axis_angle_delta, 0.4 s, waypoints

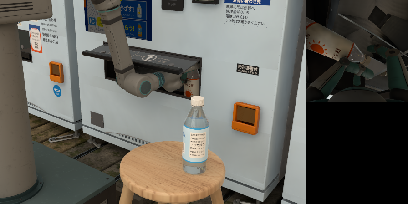R 732 -214 164, 98 -19 2, -2 1 100, 65, tips 0 35 123, 40 23 179, -40 23 179. Camera -498 -971 553, 74 58 -35, 62 -79 0

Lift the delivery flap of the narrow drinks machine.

position: 0.1 0.0 0.1; rotation: 0.16 0.99 -0.03 1.5; gripper: 5.2; thumb: 0.0 0.0 -0.1; index: -1.1 -0.6 0.0; middle: 1.0 -0.6 0.0
